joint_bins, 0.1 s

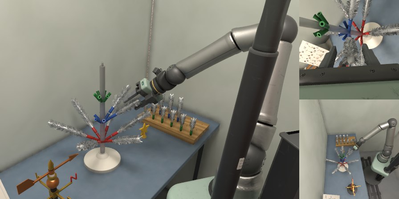R joints 56 22 84 132 41 10 -19, 451 244 296, 37 63 -68, 14 -76 -63, 58. Torso joints 547. Base. Camera -441 520 787, 83 -33 -45, -33 -94 8

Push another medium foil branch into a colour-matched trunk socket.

141 128 132 126 125 137 126 135 128 128 128 128
